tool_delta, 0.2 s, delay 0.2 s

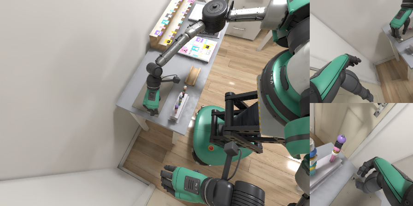R -59 681 258, 0 100 -1, -22 -1 -98, 17, tips 15 30 125, 24 63 125, 6 63 125, -10 40 66, -21 39 59. L 42 521 -38, 0 100 0, 98 0 -22, 96, tips 15 12 123, 21 -106 124, 4 -106 125, -13 -107 122, -28 -104 102. Base. Camera 1537, -9 92 39, 100 10 0

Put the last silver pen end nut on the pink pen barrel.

R500500513500499499499t500499500m500501500r500500500l500500500 L500500500 B500500500
